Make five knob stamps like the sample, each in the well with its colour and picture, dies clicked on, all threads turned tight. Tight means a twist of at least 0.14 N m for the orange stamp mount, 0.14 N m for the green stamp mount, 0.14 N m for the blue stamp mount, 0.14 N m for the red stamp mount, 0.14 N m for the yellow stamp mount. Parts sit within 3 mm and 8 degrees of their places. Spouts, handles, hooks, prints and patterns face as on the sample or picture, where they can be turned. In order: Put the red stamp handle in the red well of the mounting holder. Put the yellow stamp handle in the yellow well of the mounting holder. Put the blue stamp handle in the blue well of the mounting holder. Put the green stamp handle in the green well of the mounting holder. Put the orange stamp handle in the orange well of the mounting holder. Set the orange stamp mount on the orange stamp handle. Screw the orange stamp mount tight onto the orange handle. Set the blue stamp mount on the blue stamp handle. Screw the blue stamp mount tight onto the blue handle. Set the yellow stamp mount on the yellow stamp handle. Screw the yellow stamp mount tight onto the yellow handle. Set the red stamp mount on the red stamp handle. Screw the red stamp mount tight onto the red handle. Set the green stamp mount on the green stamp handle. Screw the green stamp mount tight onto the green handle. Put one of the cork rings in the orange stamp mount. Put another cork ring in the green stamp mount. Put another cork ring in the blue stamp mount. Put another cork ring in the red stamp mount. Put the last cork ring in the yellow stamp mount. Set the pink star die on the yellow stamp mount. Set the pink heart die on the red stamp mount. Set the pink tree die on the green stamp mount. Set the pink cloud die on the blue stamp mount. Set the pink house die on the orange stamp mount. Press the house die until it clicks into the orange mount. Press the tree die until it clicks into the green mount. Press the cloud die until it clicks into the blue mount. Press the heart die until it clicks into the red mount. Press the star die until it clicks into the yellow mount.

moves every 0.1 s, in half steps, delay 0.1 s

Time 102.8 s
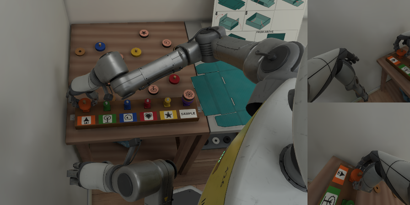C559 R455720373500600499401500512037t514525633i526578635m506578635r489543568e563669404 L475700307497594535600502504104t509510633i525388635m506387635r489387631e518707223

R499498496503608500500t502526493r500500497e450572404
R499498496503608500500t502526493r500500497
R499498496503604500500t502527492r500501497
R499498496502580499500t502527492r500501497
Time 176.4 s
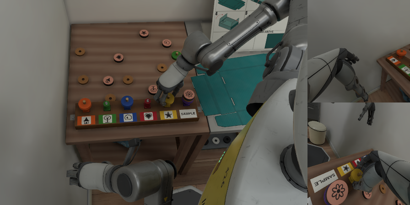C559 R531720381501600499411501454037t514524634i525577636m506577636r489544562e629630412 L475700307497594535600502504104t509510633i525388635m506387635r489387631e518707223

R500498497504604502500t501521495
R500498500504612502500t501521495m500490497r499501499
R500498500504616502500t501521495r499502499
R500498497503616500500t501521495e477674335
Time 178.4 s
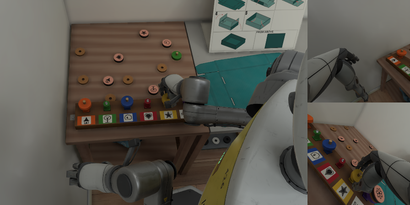C559 R531720381501600500442500582042t514521634i526579635m506579636r488547560e631689359 L475700307497594535600502504104t509510633i525388635m506387635r489387631e518707223

R503498498498384501500t499496500i500504500m500505500r500499502e585346652
R502496496498384501500i500504500r501497506
R502496496497382502500t500498500m500503500r501497507
R500496497497382502500r500498507
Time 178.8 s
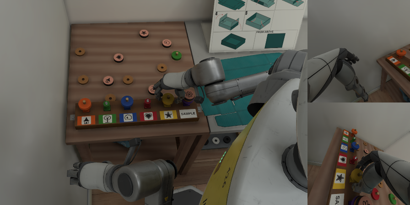C559 R531720381501600501403501523049t513518634i526583635m506584636r489545564e642666383 L475700307497594535600502504104t509510633i525388635m506387635r489387631e518707223

R500496500497392502500r500499505
R502494503497406500500r500500504e404346611
R502494506497412500500e404388578
R502494506497412500500r500500501
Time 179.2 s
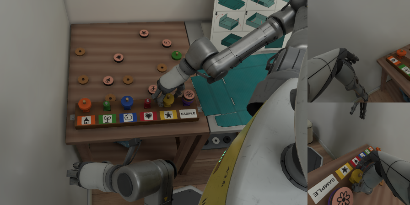C559 R532720381501600501417501445050t513518634i526583635m506584636r489544571e625627415 L475700307497594535600502504104t509510633i525388635m506387635r489387631e518707223

R501496502500410500500e414458543
R500494500500404500500
R499494496496392498500
R499494496498384497500
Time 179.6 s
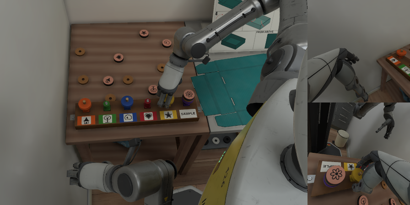C559 R532720382500600501470501404050t513518634i526583635m506584636r489543571e609624422 L475700307497594535600502504104t509510633i525388635m506387635r489387631e518707223

R496494495499382498500
R498496497500384497500
R498496497500384497500
R499496498500408497500
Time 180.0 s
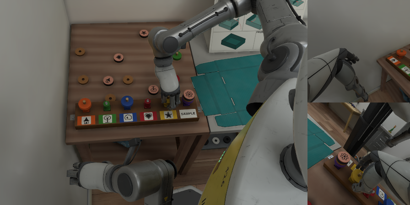C559 R532720382499600500550500414050t513518634i526583635m506584636r489543571e591633423 L475700307497594535600502504104t509510633i525388635m506387635r489387631e518707223

R497496500500450497500
hold
hold
hold
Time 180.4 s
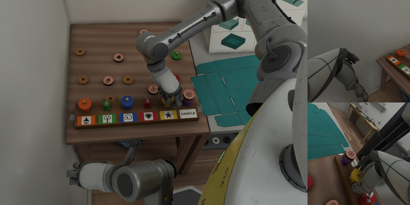C559 R531719382500600500568500427050t513518634i526583635m506584636r489543571e586635423 L475700307497594535600502504104t509510633i525388635m506387635r489387631e518707223

R500498497503504500500t501503500i499496500m500496499
R500498497501506502500t501505500i499495500m500494499
R500498497500508500500i500495500
R500498497500514500500t501504500i500496500m500496500
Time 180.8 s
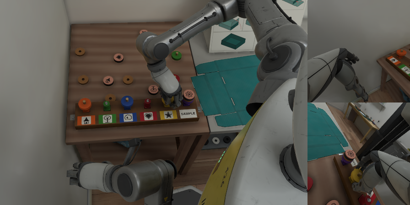C559 R531719382500600500565500424042t514521634i525579635m506579635r489543571e587635423 L475700307497594535600502504104t509510633i525388635m506387635r489387631e518707223

R503500498500548500500t500502500i500499500m500499500
R503500498500586500500t501511498i499495499m500496499r500500498
R503498498500608500500t501519496i499492498m500492498r500500497
R503498498501612502500t501521495i499491498m500490497r500500497e585452494
